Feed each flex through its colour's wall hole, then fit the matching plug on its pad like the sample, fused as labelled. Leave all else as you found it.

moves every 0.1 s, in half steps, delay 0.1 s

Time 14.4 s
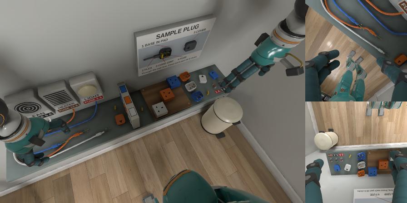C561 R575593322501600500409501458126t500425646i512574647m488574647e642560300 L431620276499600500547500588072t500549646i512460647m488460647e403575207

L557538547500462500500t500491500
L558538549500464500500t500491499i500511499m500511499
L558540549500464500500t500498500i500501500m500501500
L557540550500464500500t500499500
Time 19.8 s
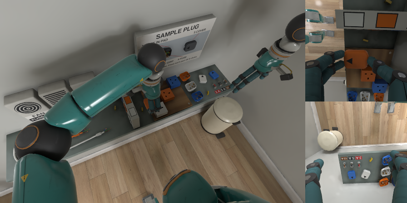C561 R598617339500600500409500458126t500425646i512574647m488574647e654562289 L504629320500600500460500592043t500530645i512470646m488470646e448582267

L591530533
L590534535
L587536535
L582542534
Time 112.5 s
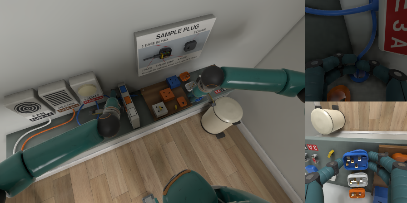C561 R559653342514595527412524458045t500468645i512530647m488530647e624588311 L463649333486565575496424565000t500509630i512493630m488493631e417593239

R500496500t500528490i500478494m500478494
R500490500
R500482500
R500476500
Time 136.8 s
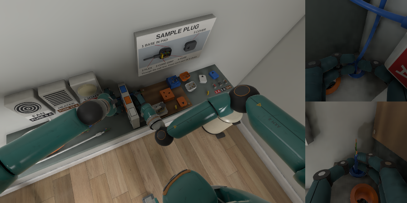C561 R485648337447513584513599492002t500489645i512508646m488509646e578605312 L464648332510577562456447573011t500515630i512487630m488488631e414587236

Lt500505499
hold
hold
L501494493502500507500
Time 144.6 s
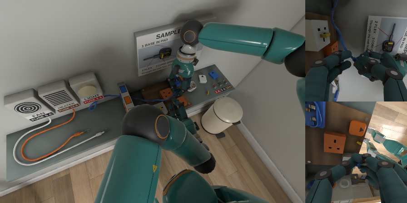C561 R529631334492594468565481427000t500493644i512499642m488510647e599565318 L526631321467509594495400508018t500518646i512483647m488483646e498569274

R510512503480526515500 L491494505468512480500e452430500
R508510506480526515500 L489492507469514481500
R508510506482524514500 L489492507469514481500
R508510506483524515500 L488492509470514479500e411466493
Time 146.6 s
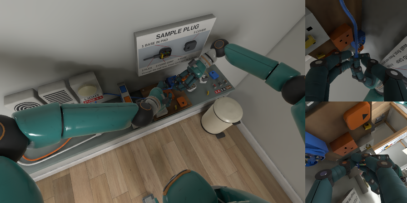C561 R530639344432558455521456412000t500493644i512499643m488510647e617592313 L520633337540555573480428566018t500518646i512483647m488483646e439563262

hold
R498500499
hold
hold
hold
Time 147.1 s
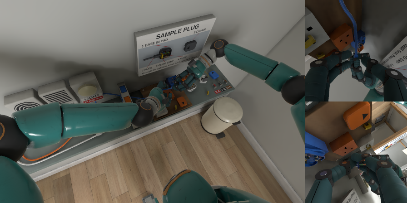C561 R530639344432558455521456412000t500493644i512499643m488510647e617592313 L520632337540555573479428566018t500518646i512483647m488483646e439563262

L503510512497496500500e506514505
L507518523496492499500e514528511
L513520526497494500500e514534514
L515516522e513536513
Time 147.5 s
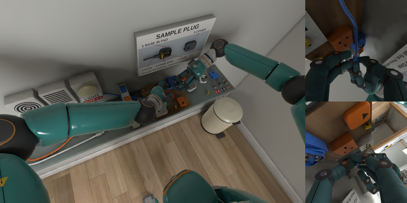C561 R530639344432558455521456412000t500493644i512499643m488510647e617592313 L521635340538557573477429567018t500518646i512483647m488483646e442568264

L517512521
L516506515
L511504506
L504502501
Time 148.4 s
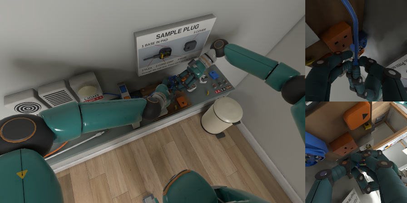C561 R530639344432558455521456412000t500493644i512499643m488510647e617592313 L524637344537557573477429567010t500514646i512486647m488486647e445572266

Lt500494500i500505500m500505500
Lt500499499i500505500m500501500
Li500505500m500500499
Li500506500
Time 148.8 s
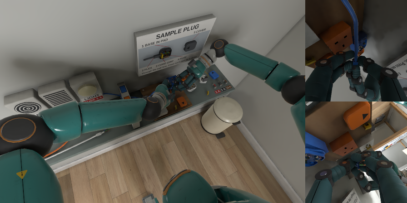C561 R530639344432558455521456412000t500493644i512499643m488509647e617592313 L524637343537557573477429567006t500512647i512490647m488487647e444572266

Li500506499
Li500507499
Lt500495498i500505498m500503499
Lt500485493i500512494m500511496
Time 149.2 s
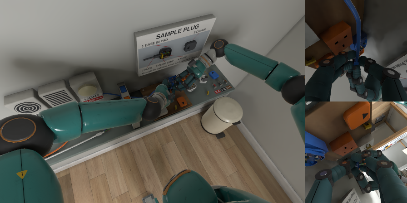C561 R530639344432558455521456412000t500493644i512499643m488509647e617592313 L524637343537557573477429567006t500513646i512494648m488487646e444572266

Lt500476487i500519489m500518492
Lt500474485i500521488m500519491
L500500500i500520489
hold
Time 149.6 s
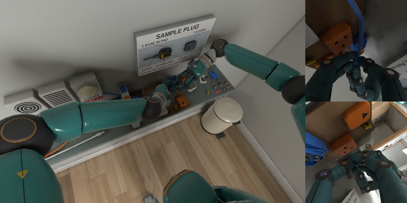C561 R530639344432558455521456413000t500493644i512498642m488509647e617592313 L524638344537557573477429567001t500511645i512496646m488489646e445572266

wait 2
Rt500512495i500493496m500478488
Rt500504499i500498499m500492497
Rt500499500i500501500m500501500
Rt500498500i500502500m500502500 Lt500476487
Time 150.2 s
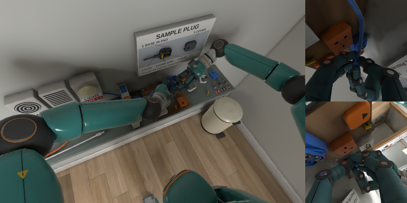C561 R530639344432558455521456413000t500492645i512499643m488510647e617592313 L524638344537557573477429567000t500510644i512496646m488489646e445572266

Rt500497500i500503500m500503500
Rt500496500i500504500m500503500
Rt500489500i500516502m500511499
Rt500490501i500519503m500512499
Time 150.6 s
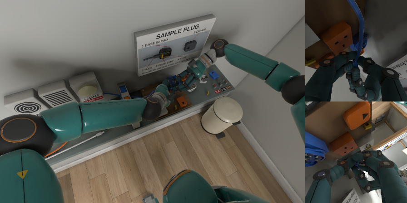C561 R530639344432558455521456412003t500488645i512503643m488514647e617592313 L524638344537557573477429567000t500510644i512496646m488489646e445572266

Rt500492501m500510499
Rt500496501m500502500
R502498501m500498500
R509490505i500502501
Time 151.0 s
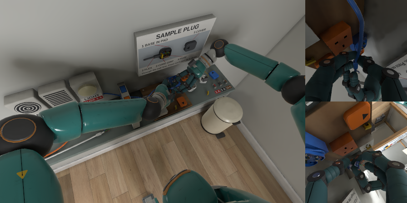C561 R530639344432558455521456413025t500479646i512520646m488523646e617592313 L524638344537557573477429567000t500510644i512496646m488489646e444572266

R518480509t500499500
R524474514e508500496
R529472518 L502500501497498500500
R534474519 L502502504488492503500
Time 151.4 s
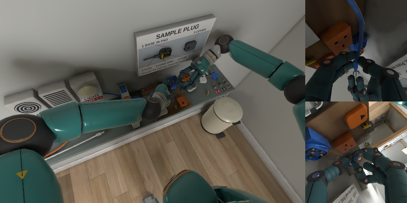C561 R535634347432558455521456412026t500478646i512521647m488521646e618592313 L524637344537557573477429567000t500510644i512496646m488489646e445571266

R532474520503498500500t500498500i500502500m500502501 L501500508475486506500
R524482509512494497500 L501500511469484506500
R515494497525490494500m500502500 L501500511469482506500
R512498491532488492500 L500500513469482506500
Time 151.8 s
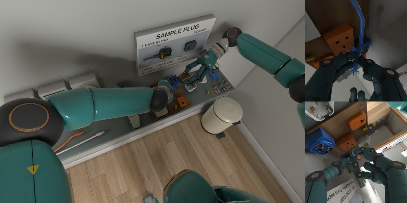C561 R540630349434562457523462410029t500477646i512523647m488523647e620589313 L524638345528570565472441576000t500510644i512496646m488489646e453562269

R510498490532486492500 L499500517469482506500
R510500490532486492500 L496506525471482508500
R509502492532488492500 L494512531472484506500
R506502492532488492500e522474492 L490518533479488504500
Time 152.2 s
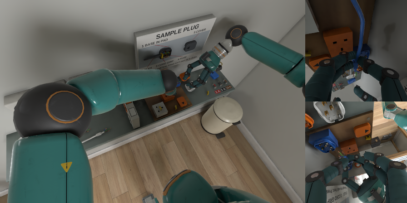C561 R543631348442575468530483406030t500476646i512523647m488523646e626585311 L524639349516584552464456582000t500510644i512496646m488489646e467554271

R501504493530486491500e517476495 L487522533488492503500
R494508495531486494500 L486520530494496501500
R487518497531488494500 L488518521
R475516503532488492500 L494502513
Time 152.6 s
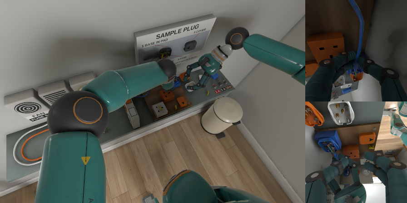C561 R542633347450585483540505408030t500476646i512523647m488523646e630580310 L521644356513589544460464584000t500510644i512496646m488489646e471564274

R468524502530488491500
R465530503530488491500
R468526505531488494500
R479514504518492496500
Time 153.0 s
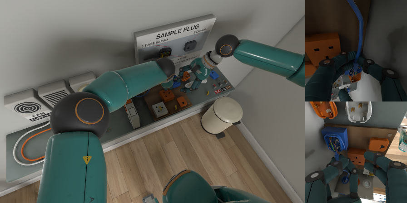C561 R536638348455590497548521415030t500476646i512523647m488523646e627581311 L521644356513588545460463584000t500510644i512496646m488489646e471565274

R493506502507498498500 L500500500
hold
R501500498
R500500500
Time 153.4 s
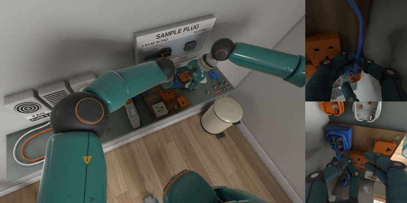C561 R534639348457590501550525417030t500476646i512523647m488523646e626581312 L521644356513588545460463584000t500510644i512496646m488489646e471565274

R495506509 L499504502502502501500
R492512517 L498508503504504501500
R490514523 L496510505506504499500
R490514523499500502500e481504505 L496510505505504497500
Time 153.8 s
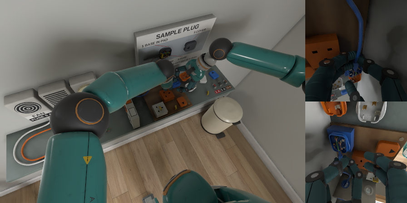C561 R533641350457590501550525417030t500476646i512523647m488523646e624582312 L520645357514587547462461584000t500510644i512496646m488489646e471565274

R488512521 L498506503
R490510520
R494510511
R499504504
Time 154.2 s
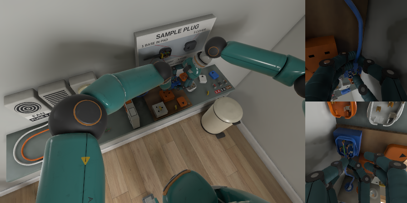C561 R531643355456590500550525417030t500476646i512523647m488523646e619583314 L520646357516586548463460584000t500510644i512496646m488489646e470566274

L500498500502500501500
hold
L500500500
R500502500
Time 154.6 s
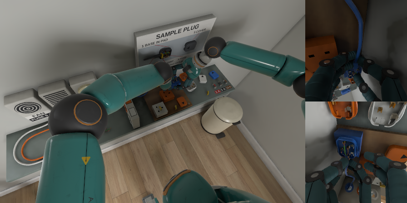C561 R531644355456590501550525417030t500476646i512523647m488523646e619584314 L520646358515586549463460584000t500510644i512496646m488489646e470566274

R499510502 L500502500498500496500
R499518502 L499502502497500495500
R500522500 L499500502498500496500
R500518500
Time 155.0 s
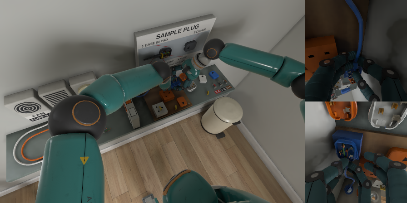C561 R531646355456590501550525417030t500476646i512523647m488523646e619585314 L520646358517586547462462584000t500510644i512496646m488489646e469567274

R501514498501500498500
R501512498t500499500 Lt500477487i500518490
Lt500483491i500512493m500513494
Lt500496498i500499499m500503499
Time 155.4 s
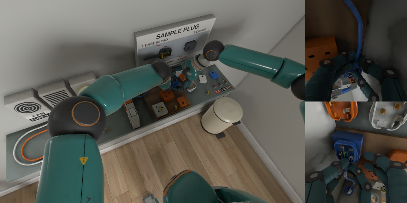C561 R530647356456590502549526417030t500476645i512523647m488523646e619586314 L520646357518586547462462584000t500510644i512496646m488489646e469567274

Lt500505501i500489501m500496501
Rt500499501 Lt500507501i500488501m500495501
Lt500507501i500489501m500495501
Lt500504500i500492500
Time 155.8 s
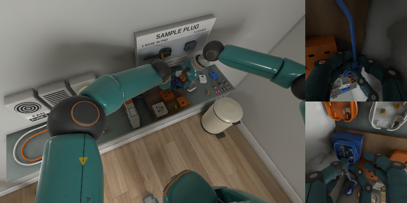C561 R530647355456590502549526417030t500476645i512523647m488523646e619586314 L520646358518586547462462584012t500515645i512487646m488485647e469567274

Lt500502500i500493500m500499500
Lt500501500i500494501
R501514498 Lm500501500
R501522498t500500501 Li500494502
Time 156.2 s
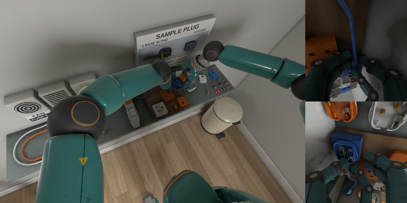C561 R531647355456590502549527417030t500476645i512523647m488523646e619586314 L520645357518586547462462584015t500517645i512485645m488484647e469567274

R501526498 Li500494502
R503530500
R504530498t500499502 Lt500501501i500494502
hold
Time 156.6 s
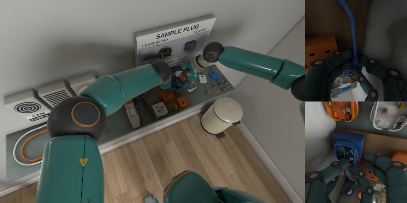C561 R530648356455589503549528418030t500476645i512523647m488523646e619586313 L520645357518586548462462584015t500517645i512485646m488485647e469567274

hold
Li500494502
Lt500499500
hold
L499502502
L503492492i500494503
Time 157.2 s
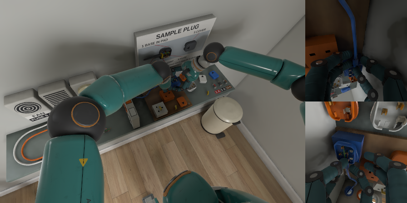C561 R530648356454589504549529418030t500476645i512523647m488523646e619587313 L520645357518586547462462584015t500517646i512485646m488485647e469567274

R504526498 L508482481
R504514495 L511474476t500500499i500494502
R505496494t500499502 L511474473t500503500i500493501m500497500e496454492
R504482495 L496476453497500500500t500507500i500494499m500492500e486442486
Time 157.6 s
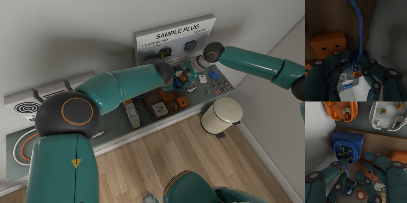C561 R531647355456590503549527417032t500474646i512523647m488523646e620586313 L522641352518586547462462584018t500517646i512479649m488484647e468560273

R501470496496502499500t500506500i500496500m500496500 L476478430493498502500t500507500i500498498m500493500e467436477
R495472483496514499500t500508499i500495500 L456472420490498503500
R492488468492528497500i500495500m500495500 L444468425488500503500
R490500464491534495500i500495500m500495500 L432464434488500503500
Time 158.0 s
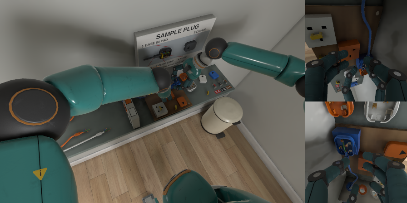C561 R531642353457590503544524413023t500480646i512520647m488520646e621583313 L515636339516588544461465585029t500524646i512477647m488478647e461549269

R488500467491536495500t500505498i500497499m500498499 L426462445488498503500
R488498470492536497500t500512495i500492497m500493497e495484503 L423462449488498503500
R487498472492536497500t500500499i500499500m500499500 L420464452489500504500
R487498472491536495500t500497501 L417470453488498506500
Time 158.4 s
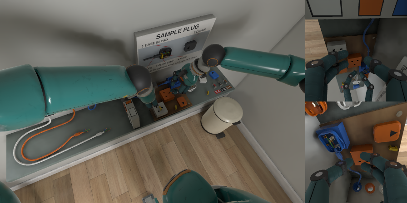C561 R528642346461592509520518404009t500488643i512514645m488515645e621580313 L499627326513592537461471587030t500524646i512477647m488477647e447540259

R484498472491534495500 L415478453486498504500e447482448
R484500475492534497500 L413492452488498503500
R486498476492536497500 L413502452488498503500
R485500473491536495500 L412514451486498504500
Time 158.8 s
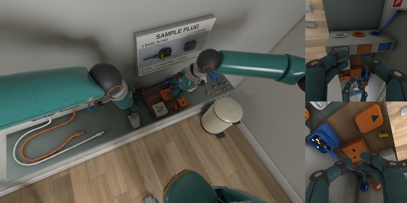C561 R525641340466593513494512401016t500483645i512516646m488516646e618579314 L481623315510595529461477589030t500524646i512477647m488477647e434536247

R484498475491536495500 L412516454488500506500
R483498476491534495500 L411520455489500504500
R485498478492534497500 L412520454489498504500
R483498476492536497500 L412520454489498504500e467506454
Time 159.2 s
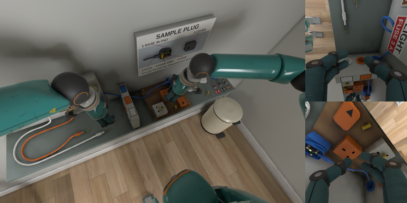C561 R522640335473595515469506405016t500483645i512516646m488516646e613578316 L461626305507598521461484591030t500524646i512477647m488477647e423538236

R484496475492536497500 L411520455488498503500
R484496475491536495500 L411520458489498504500
R483496479492534497500e468492505 L412520456488498506500
R483498479492536497500 L412522454488498506500
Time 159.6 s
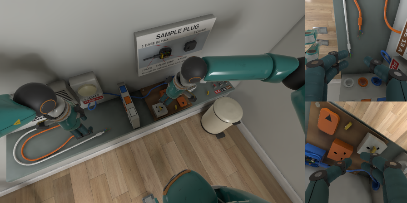C561 R519639330480597516445502417016t500483645i512516646m488516646e606578317 L442630295504599513460490591030t500524646i512477647m488477647e416541225

R485498478491536495500 L410522452489498504500
R484498475491536495500 L409520454489498504500
R483496476492534497500 L414520458489498504500
R483496479492534497500 L427518463489498504500
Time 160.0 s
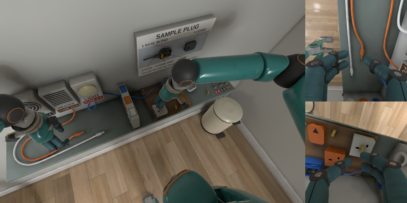C561 R515638324488598514423500436016t500483645i512516646m488516646e597577318 L420635284501600504458497591030t500524646i512477647m488477647e410545215

R485498480492532497500 L442514470492500504500e494506485
R491500485494520498500 L467506484e499498494
R498500496498508499500 Le501496498
hold
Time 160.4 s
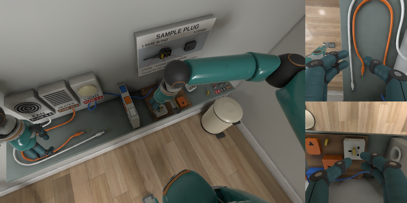C561 R513638321492599512414499449016t500483645i512516646m488516646e593578318 L412637280500600500458500591030t500524646i512477647m488477647e409546212

hold
R502518501
R504534501502498501500 L500502500
R506536502
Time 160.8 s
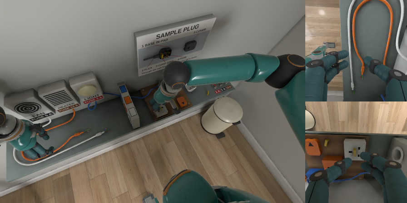C561 R513640321492599512414499449016t500483645i512516646m488516646e593578318 L412637280500600500458500591030t500524646i512477647m488477647e409546213

R503528502
R502522501
R500520500
R500512500
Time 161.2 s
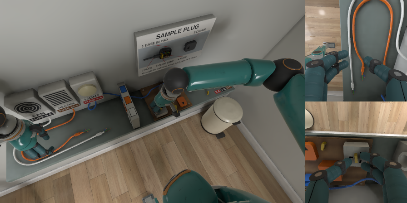C561 R514646322491599513414499449016t500483645i512516646m488516646e594582318 L412637280500600500458500591030t500524646i512477647m488477647e409546213

hold
hold
Rt500505500i500495500m500496500
hold
Rm500496500
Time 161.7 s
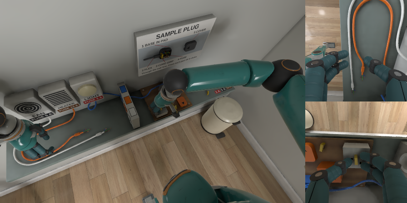C561 R514647322491599513414499449012t500485645i512514647m488515646e594582318 L412637280500600500458500591030t500524646i512477647m488477647e409546213

Rt500503500i500497500m500496500
Rt500503499i500498499m500498499
Rt500504498i500497499m500497499
Rt500504498i500497499
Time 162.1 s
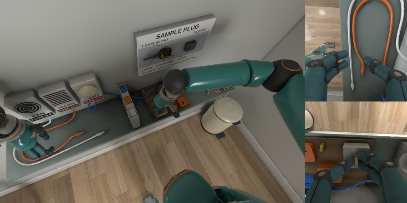C561 R514647322491599513414499449005t500489645i512510646m488511646e594582318 L412637280500600500458500591030t500524646i512477647m488477647e409546213

Rt500503499
R500496500
R500490500
R500478500
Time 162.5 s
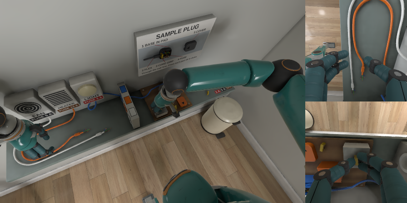C561 R514646322491599513414499449003t500490645i512510646m488511646e594582318 L412637280500600500458500591030t500524646i512477647m488477647e409546213

R500468500
R500470500
hold
hold
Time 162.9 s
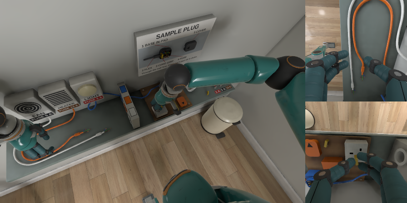C561 R514641322491599513414499449003t500490645i512510646m488511646e594579318 L412637280500600500458500591030t500524646i512477647m488477647e409546213

hold
R515498530500502500500
R530496559500506500500
R539496577500510500500
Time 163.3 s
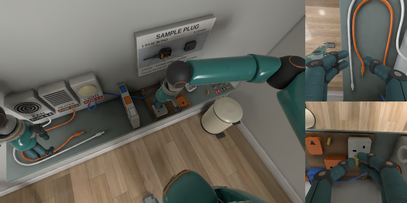C561 R516640326491599513414499450003t500490645i512510646m488511646e595579318 L412637280500600500458500591030t500524646i512477647m488477647e409546213

R542496582501512498500e527488498
R543494585501512498500e521486499
R539492587501510498500
R527500575501508498500
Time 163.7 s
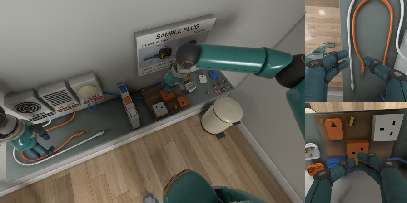C561 R525639344493599514410500457003t500490645i512510646m488511646e601577318 L412637280500600500458500591030t500524646i512477647m488477647e409546213

R515508565501506498500
R503514548
R494516533
R494510518
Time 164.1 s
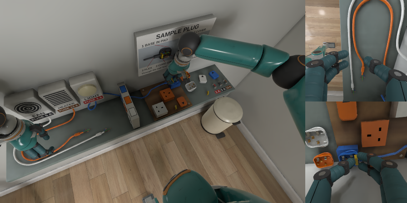C561 R527641356494599514408501460003t500490645i512510646m488511646e600578318 L412637280500600500458500591030t500524646i512477647m488477647e409546213

hold
R500500500
hold
hold
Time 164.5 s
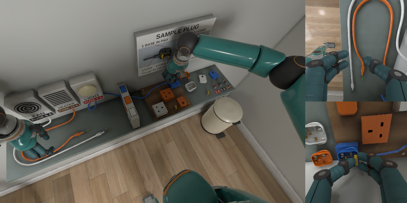C561 R526642358494599515408501460003t500490645i512510646m488511646e598579318 L412637280500600500458500591030t500524646i512477647m488477647e409546213

R500502503
R501504506500498500500
R499506507500496500500
R498506506500496500500
R499508504
